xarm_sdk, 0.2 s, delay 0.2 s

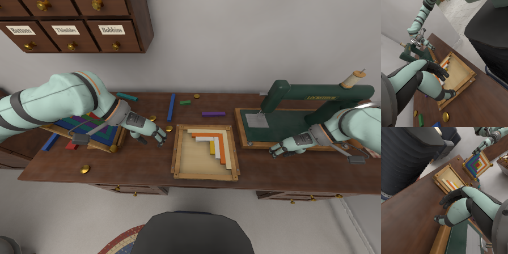R 400 -309 75, 0 0 -100, 0 100 0, 26, tips 13 20 104, 20 59 105, 6 59 105. L 379 128 174, 1 0 -100, 0 100 0, 32, tips 12 -17 104, 20 -61 105, 5 -62 105. Base. Head 3 41. Camera 202 -3 513, 58 4 -82, 5 -100 -2
right.set_servo_cartesian([399.7, -308.9, 75.0, 179.8, -0.2, -179.9])
right.set_gripper_position(270)
right.move_thumb(12.7, 20.5, 104.2)
right.move_index(20.4, 58.9, 105.2)
right.move_middle(5.7, 58.5, 105.1)
left.set_servo_cartesian([379.3, 128.4, 173.6, -179.8, 0.4, -179.9])
left.set_gripper_position(340)
left.move_thumb(12.2, -16.8, 104.3)
left.move_index(20.2, -61.4, 105.1)
left.move_middle(5.5, -61.8, 105.1)
base.move(0.0, 0.0, 0.0)
head.move(2.9, 41.4)

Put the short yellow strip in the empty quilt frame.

right.set_servo_cartesian([400.9, -309.3, 74.8, 179.8, -0.2, -179.9])
right.move_thumb(12.4, 20.7, 104.3)
right.move_index(20.3, 57.8, 105.2)
right.move_middle(5.6, 57.7, 105.1)
left.set_servo_cartesian([380.6, 127.6, 173.6, -180.0, 0.2, -180.0])
left.set_gripper_position(337)
left.move_thumb(12.3, -16.7, 104.3)
left.move_index(20.2, -61.1, 105.0)
left.move_middle(5.5, -61.9, 105.1)
base.move(3.9, 15.1, 0.1)
